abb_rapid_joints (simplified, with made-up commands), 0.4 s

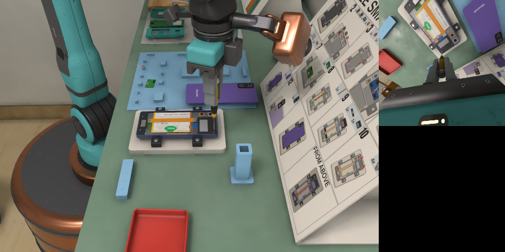R joints 24 -10 108 0 81 -21, 513 -204 976, 0 -1 -100, 6 100 -1, 15. Camera 679 -702 1364, -30 69 -66, 93 37 -3
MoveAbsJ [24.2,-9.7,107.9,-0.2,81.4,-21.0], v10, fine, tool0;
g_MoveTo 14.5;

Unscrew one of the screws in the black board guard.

MoveAbsJ [24.8,-9.4,108.0,0.3,81.3,-83.1], v10, fine, tool0;
g_MoveTo 0.0;
